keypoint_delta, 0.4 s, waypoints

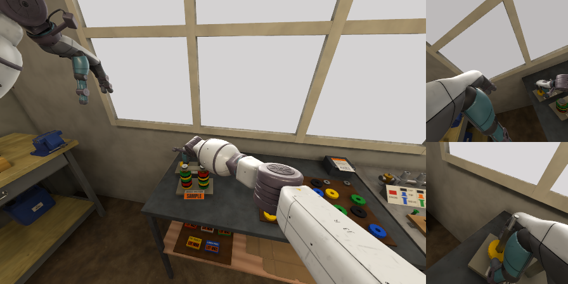R -181 622 758, -27 96 0, -10 -3 99, 31, tips 23 23 137, 24 92 139, 9 55 79. L -399 131 540, 0 100 0, 7 0 -100, 119, tips 22 14 152, 30 -130 154, 6 -130 154. Base. Camera 660, 0 52 86, 100 0 0

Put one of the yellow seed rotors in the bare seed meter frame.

R500517500498499516502500485t501510498i501492498m500500500 L500500500 B500500500
